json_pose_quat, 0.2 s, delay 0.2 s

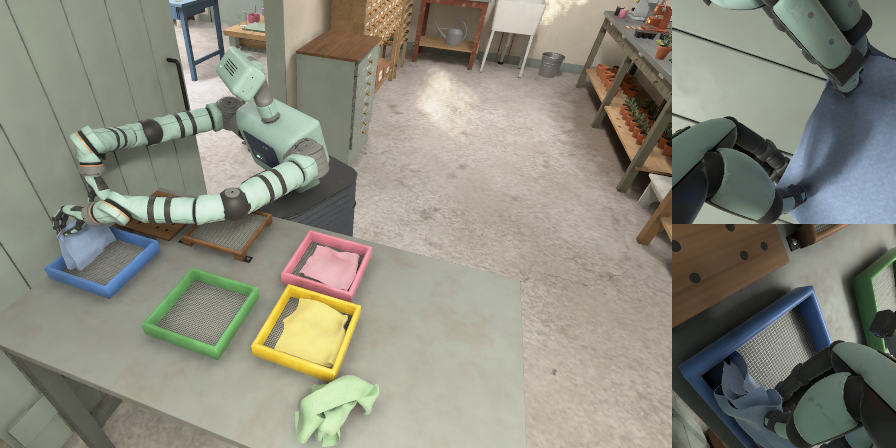R 709 -72 134, 57 -25 -78, -30 82 -48, 0, tips 11 34 103, 17 45 104, 4 47 105. L 797 -28 134, 58 -25 -78, -29 82 -49, 0, tips 13 -33 103, 17 -46 104, 4 -46 104. Base. Camera 852 1052 858, -56 -54 -63, -72 69 4
{"right": {"position": [0.709, -0.072, 0.134], "rotation": [0.263, -0.222, 0.917, -0.200], "gripper": 0.000, "thumb": [0.011, 0.034, 0.103], "index": [0.017, 0.045, 0.104], "middle": [0.004, 0.047, 0.105]}, "left": {"position": [0.797, -0.028, 0.134], "rotation": [0.267, -0.219, 0.916, -0.203], "gripper": 0.000, "thumb": [0.013, -0.033, 0.103], "index": [0.017, -0.046, 0.104], "middle": [0.004, -0.046, 0.104]}, "base": [0.000, 0.000, 0.000]}

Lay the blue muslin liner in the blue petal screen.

{"right": {"position": [0.698, -0.047, 0.128], "rotation": [0.250, -0.222, 0.928, -0.166], "thumb": [0.014, 0.043, 0.100], "index": [0.017, 0.039, 0.101], "middle": [0.004, 0.043, 0.103]}, "left": {"position": [0.786, -0.003, 0.127], "rotation": [0.255, -0.224, 0.926, -0.168], "thumb": [0.014, -0.042, 0.100], "index": [0.017, -0.039, 0.102], "middle": [0.004, -0.044, 0.103]}}
